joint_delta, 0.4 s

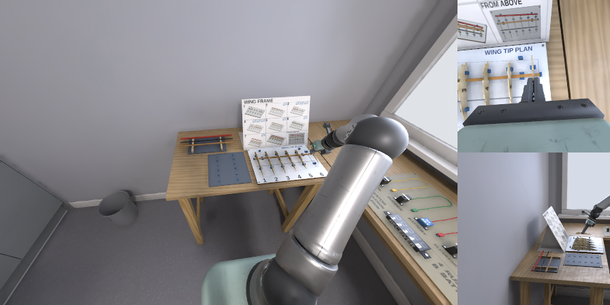R joints 48 42 6 84 28 35 116, 581 -411 912, 49 0 -87, 0 -100 0, 2. Torso joints 484. Base. Camera 14 140 1500, 72 -9 -69, -12 -99 0

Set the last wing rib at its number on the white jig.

R504522507507509473483498
